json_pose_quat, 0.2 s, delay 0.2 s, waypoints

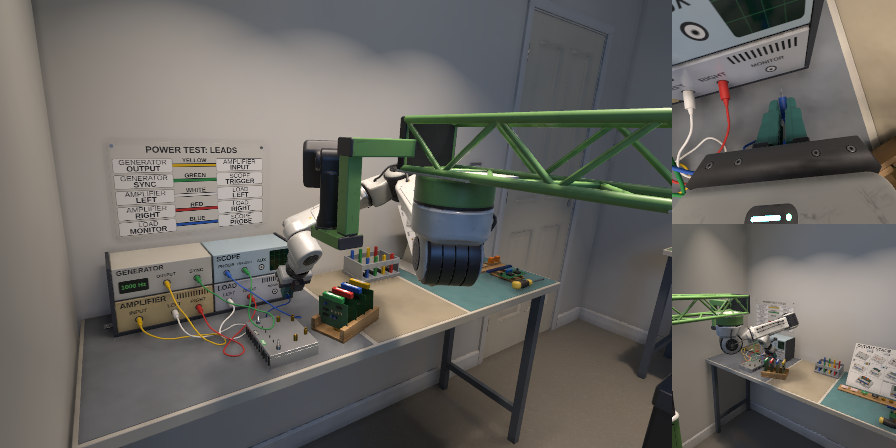R 854 84 69, 61 -5 -79, -8 -100 0, 11. Base. Camera -114 539 548, 82 -53 -24, -54 -84 4
{"arm": {"position": [0.854, 0.084, 0.069], "rotation": [0.014, 0.945, -0.039, 0.326], "gripper": 0.011}, "base": [0.000, 0.000, 0.000]}

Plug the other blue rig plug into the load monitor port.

{"arm": {"position": [0.878, 0.092, 0.057], "rotation": [0.001, 0.944, -0.003, 0.329], "gripper": 0.000}}
